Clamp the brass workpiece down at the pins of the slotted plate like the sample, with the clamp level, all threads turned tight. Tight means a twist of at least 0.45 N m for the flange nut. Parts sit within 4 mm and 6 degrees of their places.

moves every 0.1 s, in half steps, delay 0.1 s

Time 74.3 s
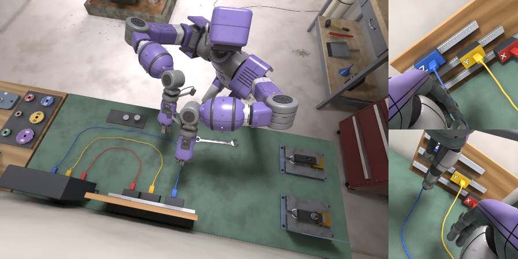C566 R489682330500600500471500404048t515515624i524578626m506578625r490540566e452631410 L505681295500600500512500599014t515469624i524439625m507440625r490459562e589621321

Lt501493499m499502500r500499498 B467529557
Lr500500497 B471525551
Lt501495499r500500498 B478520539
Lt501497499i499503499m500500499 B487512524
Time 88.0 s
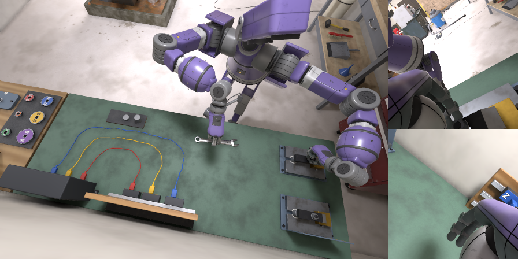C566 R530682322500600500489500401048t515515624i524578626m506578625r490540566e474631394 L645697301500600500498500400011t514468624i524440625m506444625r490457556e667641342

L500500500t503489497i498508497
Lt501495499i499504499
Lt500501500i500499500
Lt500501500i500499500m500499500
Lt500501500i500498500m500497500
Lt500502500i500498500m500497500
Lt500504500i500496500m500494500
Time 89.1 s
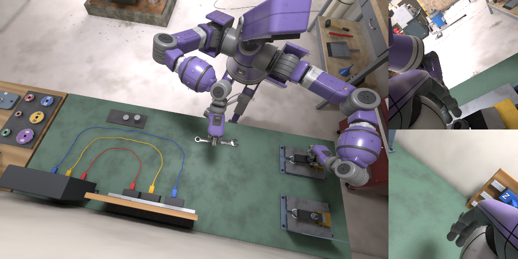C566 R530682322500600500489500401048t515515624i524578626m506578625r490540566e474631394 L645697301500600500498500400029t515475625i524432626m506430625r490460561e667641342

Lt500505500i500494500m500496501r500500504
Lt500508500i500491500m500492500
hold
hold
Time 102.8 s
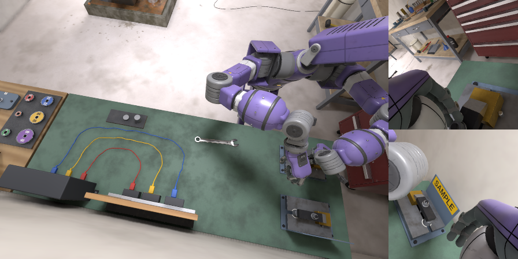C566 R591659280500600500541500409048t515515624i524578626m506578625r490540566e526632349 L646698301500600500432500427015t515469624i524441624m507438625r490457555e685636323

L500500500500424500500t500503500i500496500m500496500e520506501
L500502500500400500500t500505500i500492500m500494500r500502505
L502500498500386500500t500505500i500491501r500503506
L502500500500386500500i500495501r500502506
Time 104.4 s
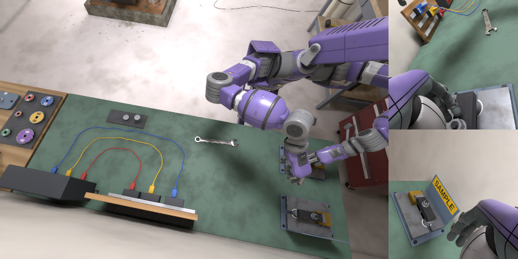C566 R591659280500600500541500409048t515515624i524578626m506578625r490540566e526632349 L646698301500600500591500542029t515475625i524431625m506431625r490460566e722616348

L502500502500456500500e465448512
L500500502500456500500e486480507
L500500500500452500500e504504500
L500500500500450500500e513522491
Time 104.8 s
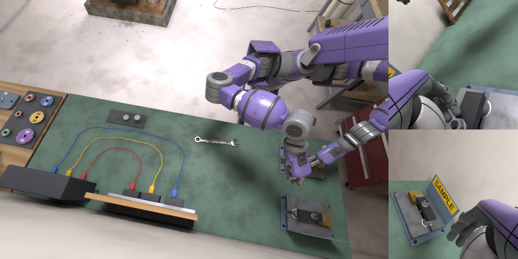C566 R591659280500600500541500409048t515515624i524578626m506578625r490540566e526632349 L646698302501600500570499571029t515475625i524431625m506431625r490460566e718609350

L498498498500448500500e517534485
L498500498500442500500e513542477
L500500498500422500500e497552460
L500498498498400500500e474558442
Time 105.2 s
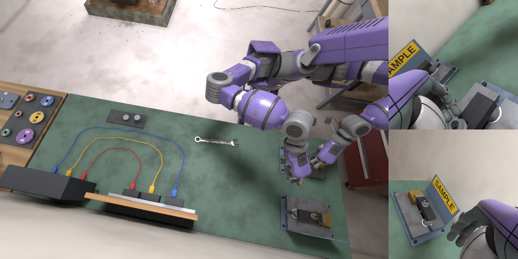C566 R591659280500600500541500409048t515515624i524578626m506578625r490540566e526632349 L646698301501600501541499591029t515475625i524431625m506431625r490460566e720618345

L500500498498386500500
L498502500500386500500
L498500500500384500500
L498500502500384498500e397500461
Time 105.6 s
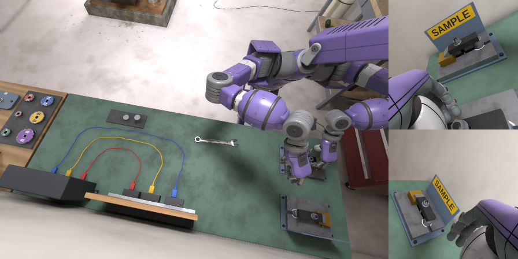C566 R591659280500600500541500409048t515515624i524578626m506578625r490540566e526631349 L646698301499600500465500594029t515475625i524431625m506431625r490460566e705622333

L500502502502384498500e402498470
L498502502502392498500e416498479
L498500500500406498500
L500502500500426498500
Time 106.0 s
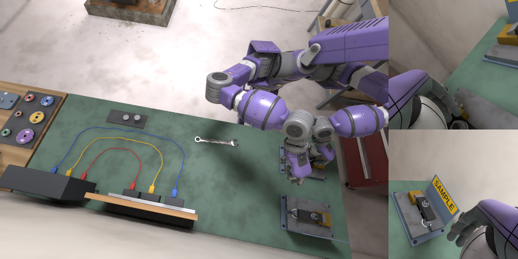C566 R591659280500600500541500409048t515515624i524578626m506578625r490540566e526632349 L646698301500600500409500541029t515475625i524431625m506431625r490460566e688622328

L500500500500450500500
L500500500500470500500
L500500500500486500500
hold
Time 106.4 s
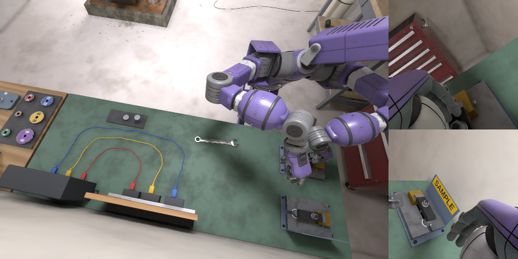C566 R591659280500600500541500409048t515515624i524578626m506578625r490540566e526632349 L646698301500600500400500509029t515475625i524431625m506431625r490460566e685624327

L500500500
hold
Lt500495499i500503500m500502500
L500500498502494502500t500494499i500508500m500508500
L500500498502488502500t500495500i500507500m500510500
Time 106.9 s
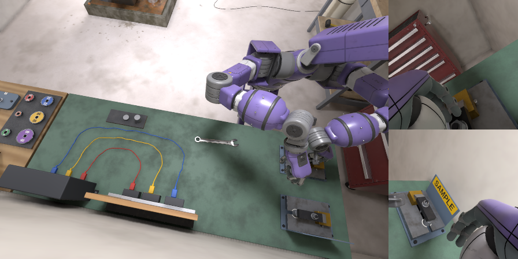C566 R591659280500600500541500409048t515515624i524578626m506578625r490540566e526632349 L646698301500600500400500508025t515473624i524433625m506432625r490460566e685625327

L500502498500492500500t500497500m500504500
L500500500498500500500t500497500i500503500m500503500
L500500500500508500500t501496499i499502499m500502499
L500500500500516500500t501488496i499506498m500506497r500499498e502490504
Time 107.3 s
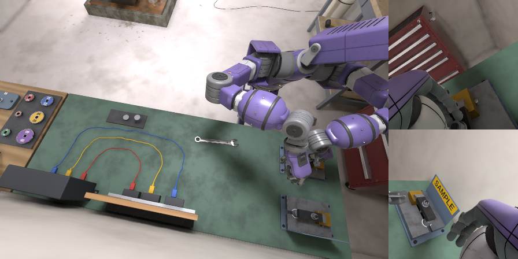C566 R591659280500600500541500409048t515515624i524578626m506578625r490540566e526632349 L646698301500600500400500504016t515470624i524439625m506439625r490460566e685625327

L500500500500532500500t502481493i498509497m500510496r500500497
L500500500500552500500t502480493i498510497m500511496r500500497
L500500500500580500500t501479493m500512495r500500497
L500500498500602502500t501478492i498511496m499513494r500500497e557482520
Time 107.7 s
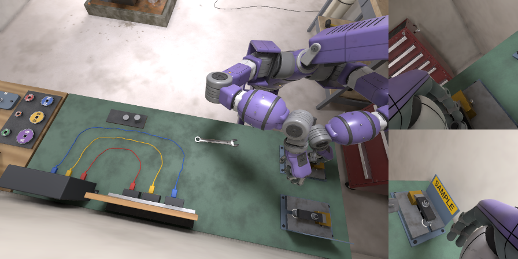C566 R591659280500600500541500409048t515515624i524578626m506578625r490540566e526631349 L646698301500600501409500541013t516468624i523441625m506439625r490460562e689622328

L500500500500612502500t501474490i498512496m499514494r500500497
L500500500500614502500t502472488i498513495m499515493r500499497
L500500502500612502500i498512495r500499497e608526531
L502500502500614502500m500515492
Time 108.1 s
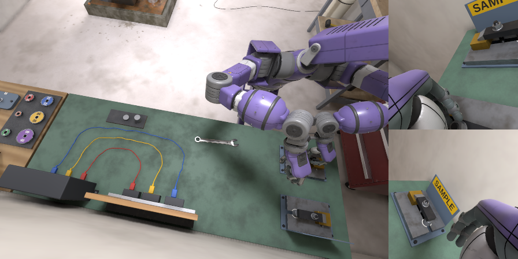C566 R591659280500600500541500409048t515515624i524578626m506578625r490540566e526632349 L646698301500600501457499590012t516467624i524442625m505439625r490459559e707623334

L502502500500616502500r500499498
L502502500500614500500e598532554
L502500500500604500500t500474489r500499499
L504502500502594502500e551516539
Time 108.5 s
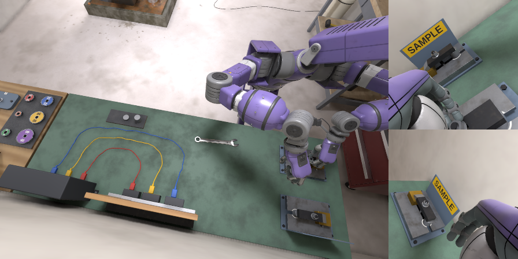C566 R591659280500600500541500409048t515515624i524578626m506578625r490540566e526632349 L646698301501600500536500593011t517467623i524441625m504439625r490458556e726629344

L504502500502584502500
L504500500502580502500
L502500498502578502500t499475490m501516492
L502500498502578502500
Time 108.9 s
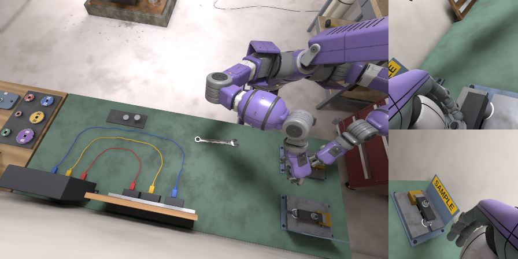C566 R591659280500600500541500409048t515515624i524578626m506578625r490540566e526632349 L646698301500600500583500556011t517466623i524441625m504439625r490457556e731633347

L502500498502580500500
L502500498502584500500t499476490
L502500498502594500500
L502500498502606500500t498477491i498511496e444536446
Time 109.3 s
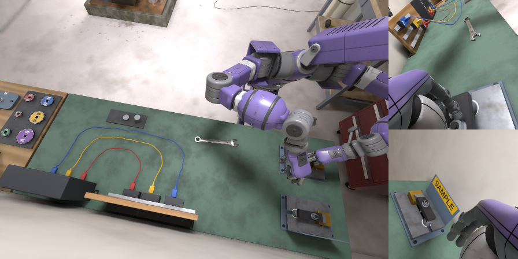C566 R591659280500600500541500409048t515515624i524578626m506578625r490540566e526632349 L646698301500600499600500502012t516466623i524441625m505439625r490457556e728643341

L502500498502614500500
L502500498502616500500e412516440
L500500498502614498500
L500500498502614498500t499479491e399502453
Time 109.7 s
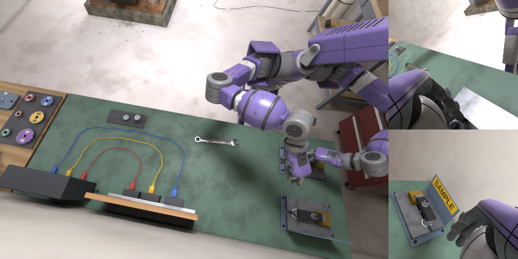C566 R591659280500600500541500409048t515515624i524578626m506578625r490540566e526633349 L646698301499600499571500429012t514466623i524441625m505438626r490457556e712647329

L500500498502614498500
L500500498502616498500e406488470
Re500506498 L498500500500616498500e413460482
L498500500500614498500t502477491m500518491e421446491
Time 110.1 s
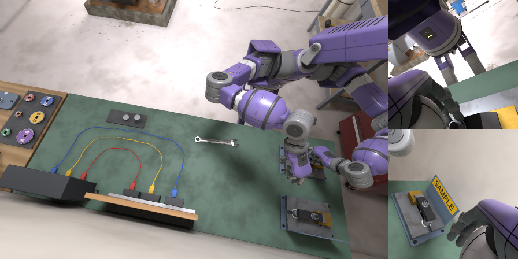C566 R591660280500600500541500409048t515515624i524578626m506578625r490540566e526633349 L646699301499600500498500400011t513467623i524443624m505438625r490457556e694644323

L498498498500602498500t503475490e438442500
L498500500500582498500t503474490i497512496m500520490e458460503
L498500500500558498500
L500500500500538500500
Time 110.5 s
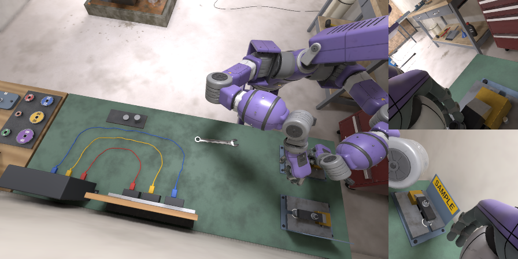C566 R591659280500600500541500409048t515515624i524578626m506578625r490540566e526632349 L646698301499600501436500423011t512467623i524443625m506438626r490457556e685636323

L500500500500518500500t504476491i497510496m499517492
Lt505478492i497508497m499516493
Lt505480493i498506497m499515493
L498500502498500500500t505483495i498506498m499514494r500499499
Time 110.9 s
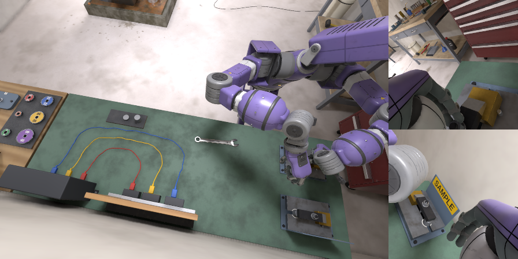C566 R591659280500600500541500409048t515515624i524578626m506578625r490540566e526632349 L646698301500600501428501431012t511467624i524443625m507438626r490457556e684636323

Lt505486496i499504498m499513494
Lt504487497i499504499
L500500500t503488497m500511495
Lt501495498i499502499m500505498
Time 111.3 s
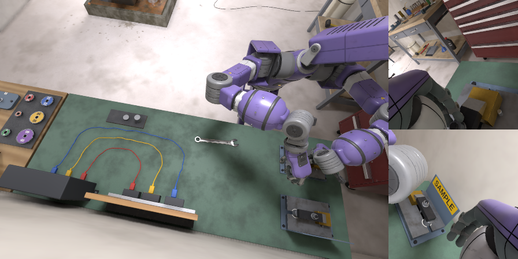C566 R591659280500600500541500409048t515515624i524578626m506578625r490540566e526632349 L646698301500600500427500431013t514468624i524442625m506439626r490456555e685636323

L500500500500498500500t499500500i499500500m500499500
L500500500500496500500t499501500i500499500
L500500502500492500500t500501500i500498500m500498500
L500500502500476500500t500502500i500498500m500497500
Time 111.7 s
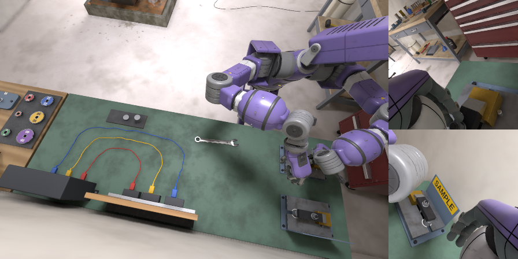C566 R591659280500600500541500409048t515515624i524578626m506578625r490540566e526632349 L646698301500600500429500429016t513470624i524440625m506437626r490456555e685636323

L500500500500456500500t500504500i500495500m500495500r500500501e508504499
L500500500500428500500t501507500i500491500m500494500r500502505
L500500500500402500500t502504500r500503506e536508504
L502502500502390500500m500498499r500503507
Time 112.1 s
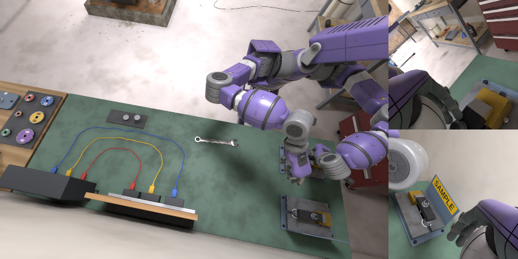C566 R591659280500600500541500409048t515515624i524578626m506578625r490540566e526632349 L646698301500600500469500405029t514476624i524432625m506431626r490459560e689637323

L502500498500384500500i499499500r500501505
L500498500500386500500r500500504
L500500502500384500500
L502500500500384502500
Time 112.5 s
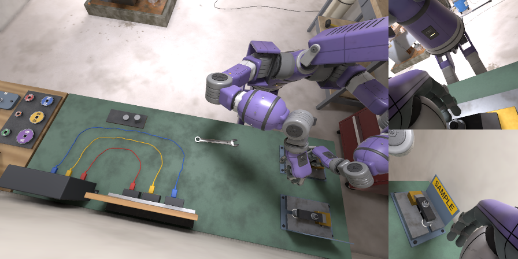C566 R591659280500600500541500409048t515515624i524578626m506578625r490540566e526632349 L646699301501600500541500409030t515476624i523431625m506430625r490460565e705639328

L502498500500386502500r500500501
L500498500500386502500
L500498502500386500500e572456561
L500500502500390500500
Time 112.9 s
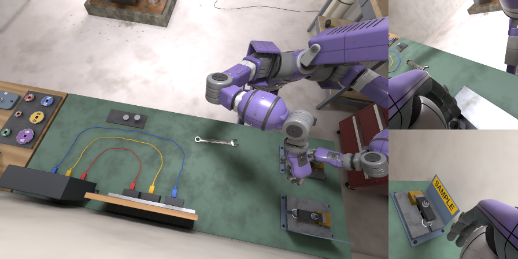C566 R591659280500600500541500409048t515515624i524578626m506578625r490540566e526632349 L646698301500600501594500467030t515476624i523431625m506430625r490460566e723636338

L500498502498400500500
L498500502498412502500
L498498500498430502500
L498500502500446500500
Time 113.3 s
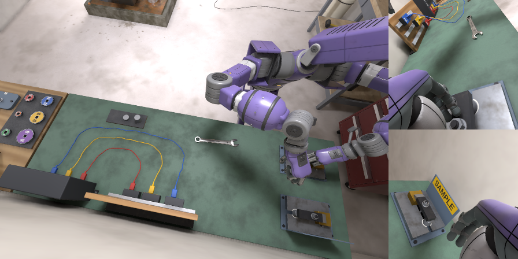C566 R591659280500600500541500409048t515515624i524578626m506578625r490540566e526632349 L646698301500600500592500538030t515476624i523431625m506430625r490460566e726623347

L500500500500452500500
L500500500500452500500e449424513
L500500502502452500500e464452508
L500500504502450500500e494496500
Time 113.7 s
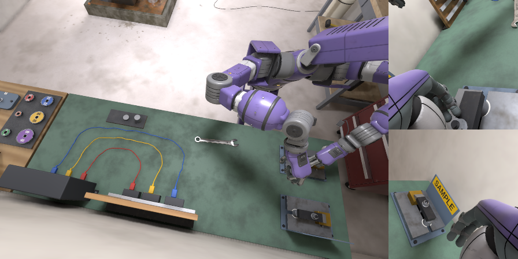C566 R591659280500600500541500409048t515515624i524578626m506578625r490540566e526632349 L646698301500600500578500563030t515476624i523431625m506430625r490460566e718609349

L500500500500446500500e515526491
L500498496498444500500e519540483
L500498498500438500500e510544473
L500500498500418500500e491552456
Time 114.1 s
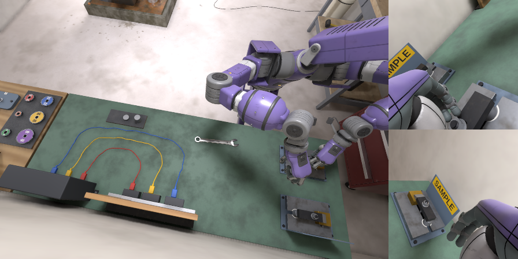C566 R591659280500600500541500409048t515515624i524578626m506578625r490540566e526632349 L646698301500600501543499590030t515476624i523431625m506430625r490460566e720616346

L498500498500396500500e468562438
L498502500500386500500e437552432
L498502502500384500500
L498500500500384498500
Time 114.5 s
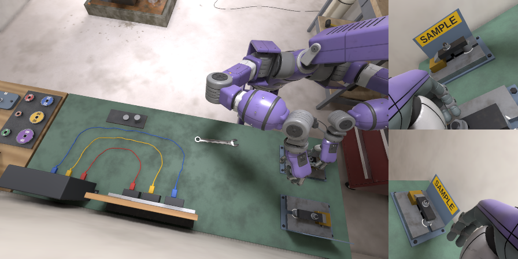C566 R591659280500600500541500409048t515515624i524578626m506578625r490540566e526632349 L646698301499600501479499598030t515476624i523431625m506430625r490460566e710625334

L498500500502388498500e397490465
L500502502502404498500
L500500500500426498500e441496486
L500500500500450498500
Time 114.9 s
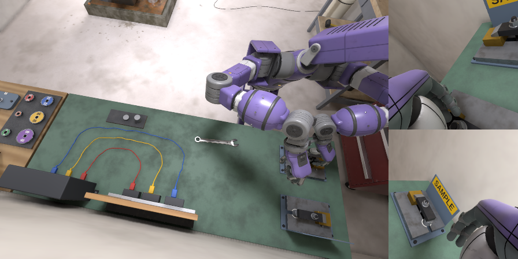C566 R591659280500600500541500409048t515515624i524578626m506578625r490540566e526632349 L646698301499600500418499558030t515476624i523431625m506430625r490460566e693624328

L500500500500470500500
L500502500502486500500
hold
L500500500
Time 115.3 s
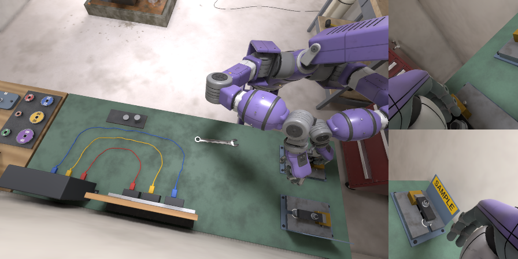C566 R591659280500600500541500409048t515515624i524578626m506578625r490540566e526632349 L646698301500600501409499541030t515476624i523431625m506430625r490460566e691625328

hold
L500500500500498500500t500497500i500502500m500502500
L500500500498486500500t500491500i500508500m500508500
L500500500498478500500t500499500i500501500m501500500
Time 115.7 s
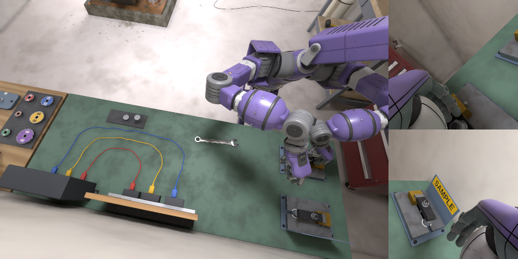C566 R591659280500600500541500409048t515515624i524578626m506578625r490540566e526632349 L646698301500600500407500538024t515472624i523434625m506433625r490460566e690625327

Lt501491498i500504499m500504499r500500499
Lt502480493i499509497m500509496r500500497
L500500500500506500500t503470488i498515495m499515494
L502498500500516498500m499511496r500500497
